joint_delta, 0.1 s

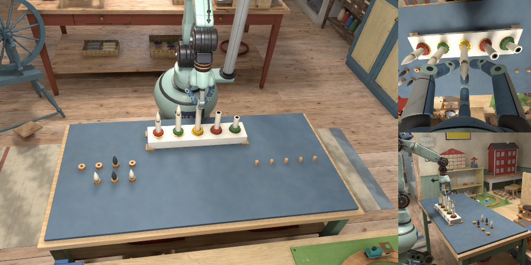R joints 3 -15 122 1 61 -59, 300 -13 201, 1 0 -100, 56 83 1, 23, tips 0 -20 146, 17 10 147, -17 10 147. Torso joints 162. Base. Camera 1190 -202 913, -71 16 -69, 16 99 6

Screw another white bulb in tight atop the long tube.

R501501499501501366491t500505500i496498500m504498500
